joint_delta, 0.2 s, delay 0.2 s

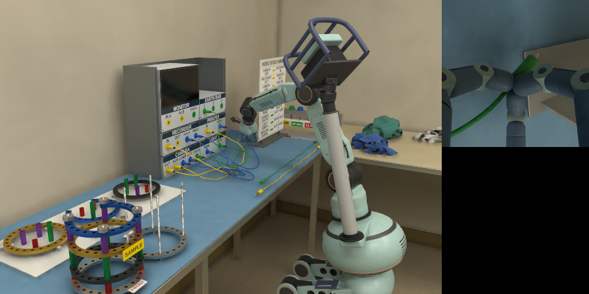R joints 13 7 93 -33 47 129, 538 -231 38, 26 -52 -81, -58 -76 30, 2, tips 0 -10 132, 5 3 129, -9 6 132. Torso joints 34. Base. Camera -363 1648 606, 47 -84 -28, -87 -49 0

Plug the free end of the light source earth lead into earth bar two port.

R500497493504508493498t500503497i499500500m505496497 B500500500
